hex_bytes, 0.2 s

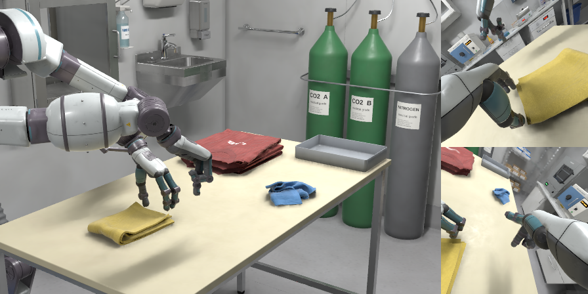R -76 609 1598, 0 100 0, 90 0 44, 0, tips 81 107 104, 24 72 157, 8 54 93. L -195 724 1788, 12 99 -9, -78 15 60, 75, tips 21 -10 153, 30 -105 154, 6 -106 154. Base. Camera 764, 0 29 96, 100 0 0

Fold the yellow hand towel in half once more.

800800800800800800FFF80080080080080080080080080081C81082B8007FE7F45E5800800800800800800800800800800800800
